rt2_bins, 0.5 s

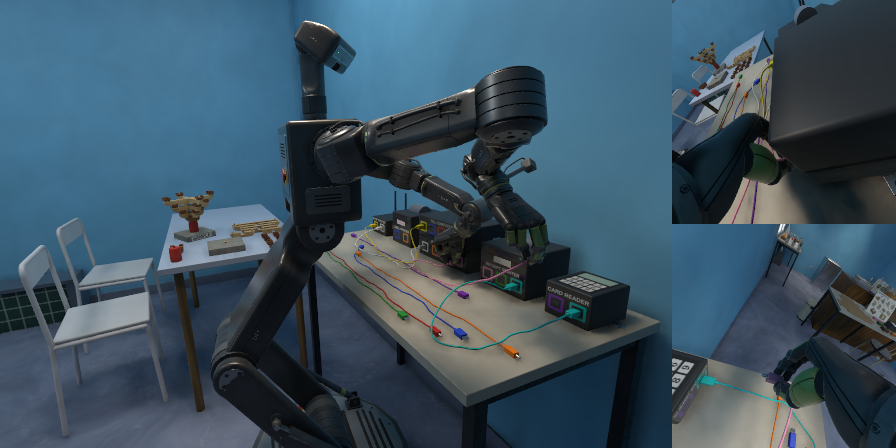R 392 -351 187, 17 -7 -98, -6 -100 6, 6, tips 15 37 124, 24 57 126, 6 58 125, -11 42 56, -22 42 51. L 441 30 45, 13 13 -98, 40 -92 -6, 5, tips 13 -37 124, 24 -57 126, 6 -57 125, -10 -42 56, -22 -42 51. Base. Camera -142 -939 444, 21 95 -24, 97 -23 -5

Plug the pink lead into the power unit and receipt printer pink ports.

0 128 128 128 128 128 128 255 128 128 128 128 128 128 128 128 128 128 128 128 128 128 128 131 129 128 128 127 128 255 128 128 128 128 128 128 128 128 128 128 128 128 128 128 128 128 128 128
